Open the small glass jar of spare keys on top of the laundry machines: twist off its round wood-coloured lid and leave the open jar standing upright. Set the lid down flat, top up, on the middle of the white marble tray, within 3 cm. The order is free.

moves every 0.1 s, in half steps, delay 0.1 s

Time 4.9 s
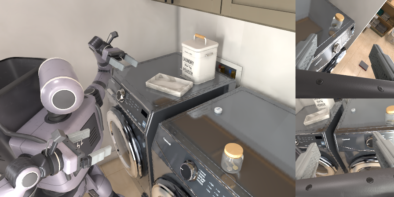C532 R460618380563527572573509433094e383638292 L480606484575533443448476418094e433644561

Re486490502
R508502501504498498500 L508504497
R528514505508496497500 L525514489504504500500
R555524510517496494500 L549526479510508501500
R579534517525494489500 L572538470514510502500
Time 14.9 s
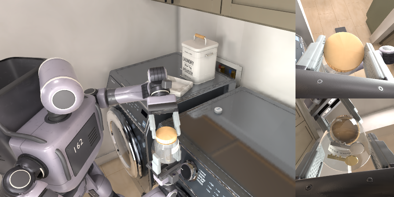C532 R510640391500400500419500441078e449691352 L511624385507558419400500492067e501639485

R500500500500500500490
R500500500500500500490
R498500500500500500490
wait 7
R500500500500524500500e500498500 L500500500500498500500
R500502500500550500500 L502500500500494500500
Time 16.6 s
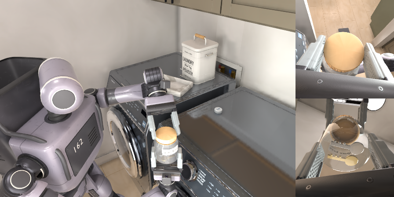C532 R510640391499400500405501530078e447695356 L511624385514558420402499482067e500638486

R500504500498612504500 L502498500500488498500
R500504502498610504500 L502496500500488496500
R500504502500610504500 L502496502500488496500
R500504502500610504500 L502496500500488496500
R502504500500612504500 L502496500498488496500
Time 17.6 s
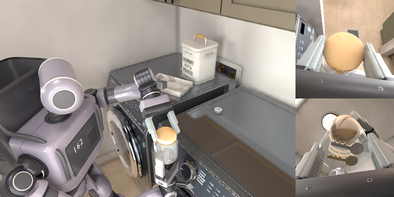C532 R510640391499400501562500578078e443700366 L511625386529559425407499463067e500634486

R500506502502612502500e492506519 L502494500498488496500
R500506500500610502500e495504508 L502494500496488496500
R500506498500610502500e496502502 L500494500496488498500
R500506500500610502500e498502500 L500494500496488498500
R498506500500612502500e498500498 L500494500498490498500
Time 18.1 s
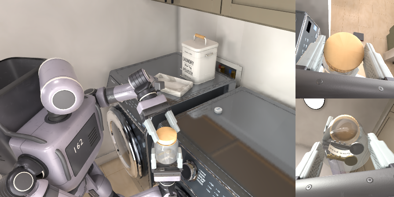C532 R510640391500400501599500488078e441702370 L512625386538559429412500453067e500632485

R500508500500612502500e498500500 L500494500498490500500
R500508500500604502500e500500500 L500494500496490500500
R498502500500566500500 L500498502500492500500
L500492500
R500498500500504500500
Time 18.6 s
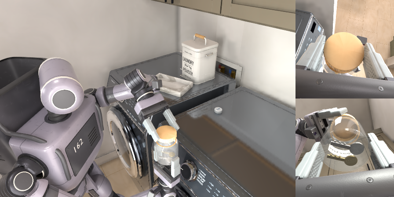C532 R510642391500400500561500420078e441702370 L512623386544558431416500446067e499630484

hold
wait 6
R500498500
hold
hold
R498498500 L499478510
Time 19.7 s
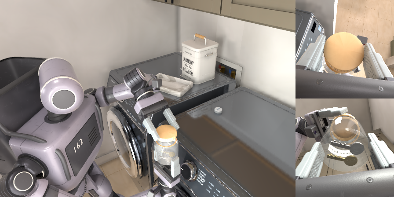C532 R510642391501400500560500420078e441702371 L512622386544558431416500446067e499629483

L501460524500498500500
L504468557500494500500
L506492589500488500500
L508506608500486500500
L508510612500486500500
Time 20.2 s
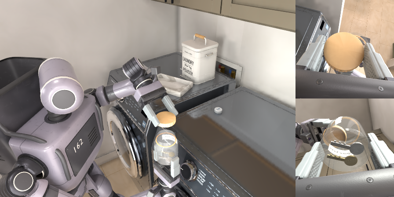C532 R510641391501400500560500420078e441702370 L513617400548558434419500441067e498627491

L508512614500486502500
L508512614500486502500
L510516614502486500500
L510516612502486500500
L508518612502486500500
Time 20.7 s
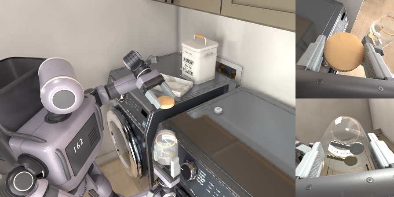C532 R510641391501400500560500420078e441702370 L516621433557558441428500430067e492635520

L508518612500486500500
L510520612500488500500
L510520612500488500500
L510522610502486500500
R500498500 L508522608502486502500
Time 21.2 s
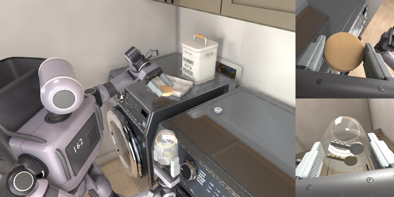C532 R510641391501400500560500420078e441702370 L518626463564558449437500422067e474643544

L510524610500486502500
L510526610500486500500
L510528612500486498500
L510528610500486500500e371482538
L510530610500484500500
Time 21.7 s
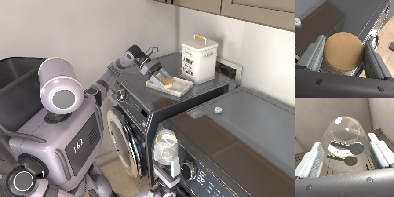C532 R510641391500400500560500420078e441702371 L521633489569558456446500416067e448642558

L512532610500484500500
L512536608502486500500
L512538608502486500500
L513540606500486500500
L512542608500486500500
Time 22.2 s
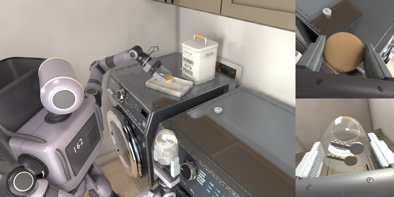C532 R510641391501400500560500420078e441702371 L524642518574558466458500409067e422639561

L511542604500486500500e472508497
L513544604500486500500e482510498
L513546602500486500500e490508499
L513548602502486500500e498508500
L513548602502484500500
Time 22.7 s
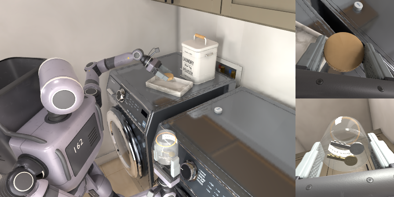C532 R510641391501400500560500420078e441702370 L527654546578558475470500405067e415641560

L513548604500484500500
L511548602500486500500
L512552596500486500500
L510560578500486500500
L506564555500488500500
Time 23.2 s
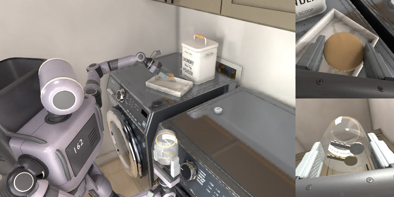C532 R510641391501400500560500420078e441703370 L531669574580558486483500401067e417644560

L504560535500490500500
L502548520
L501526508502496500500
L500508504
hold
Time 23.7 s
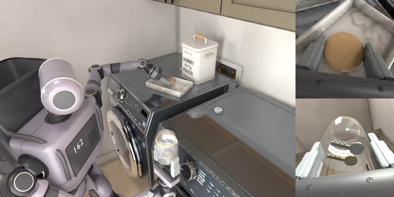C532 R510641391501400500560500420078e441703370 L531679579581558491489500401067e418645561

hold
hold
L500504498
L500508498
L500512500
L500512500
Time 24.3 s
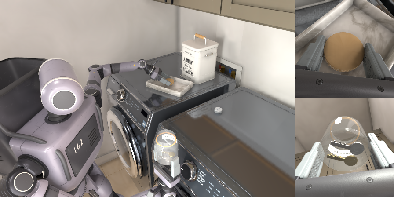C532 R510641391501400500560500420078e441703371 L531681579581558491489500401067e418645561

L500512500
L500510500
L500510500
L500512500
L500512500
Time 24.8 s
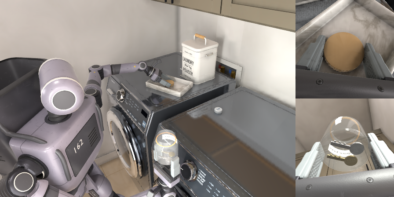C532 R510641391501400500560500420078e441703371 L531684579581558491489500401067e418646561

L500510500
L500514500
L500500500
hold
hold
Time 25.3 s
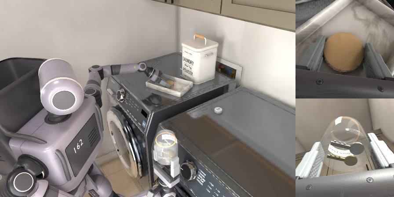C532 R510641391501400500560500420078e441703371 L531684579581558491489500401067e418646561

hold
hold
R500500500
L500500500500502500510
L500500500500502500509
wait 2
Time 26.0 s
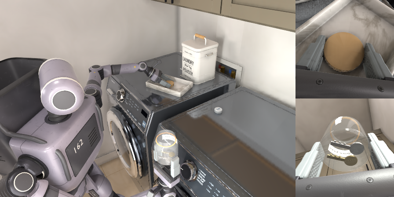C532 R510641391500400500560500420078e441703371 L531684579581558490488500401067e419646561

hold
hold
L498488502
L494464501500502500500
L489440491500504500500
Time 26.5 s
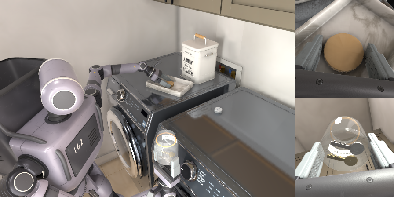C532 R510642391501400500560500420078e441703370 L531683579581558490488500401076e418646561

L487424472500508500500
L488422446500512500500
L489434420500516500500e480488496
L489446402500518500518e482490496
L489452398498518500500e486492496
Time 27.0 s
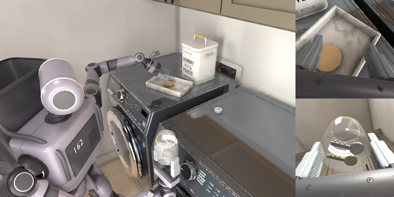C532 R510642391501400500560500420078e441703371 L528666569580558484479500402076e414642560

L489452398498518500500e494494499
L487454394500518500500
L489454394500518500500
L489458396500518500500
L489456394498520500500
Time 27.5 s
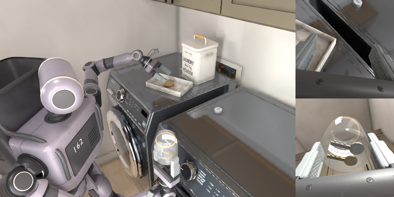C532 R510642391500400500560500420078e441702371 L525652538576558470463500407094e414639560

L487458396498518500500e528500503
L488458392500518500500e540502504
L487460394500518500500
L487462394498518500500
L487464394498518500500
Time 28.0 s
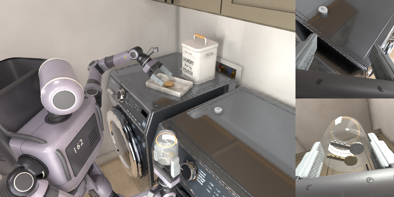C532 R510641391501400500560500420078e441702371 L522642513570558459449500414094e421638560

L488466392500520500500
L488466390500520500500
L488468392498518498500
L488470392498518498500
Re502500500 L488472390500518500500e645532441
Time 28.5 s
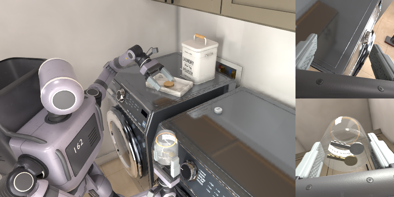C532 R510641391501400500560500420078e441703371 L518633484562558447435500424094e445642558

L488472388500518500500
L486474386500518500500
L484478388498518500500
L486480388498520500500
L486484388498518500500
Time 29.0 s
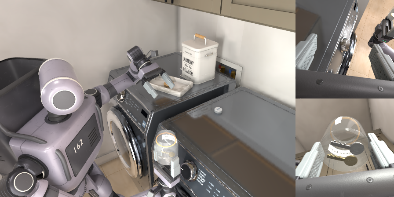C532 R510642391501400500560500420078e441703371 L515626454553557438424500435094e479645539

L486486388500518500500
L484488388500518498500
L484490388498518498500
L486490388498518500500
L486490390500518500500
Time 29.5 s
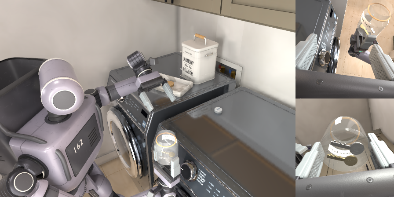C532 R510642391501400500560500420078e441703371 L511622424542557429414500449094e495640516

L486490390500518500500
L486490404498516500500
L489494430498512500500
L494496459
L498496484
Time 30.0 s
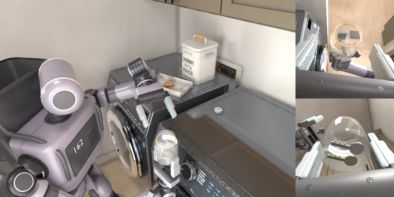C532 R510642391501400500560500420078e441703371 L507620398531557424408500462094e500635494

hold
hold
hold
L500502500500502500500
L500504498
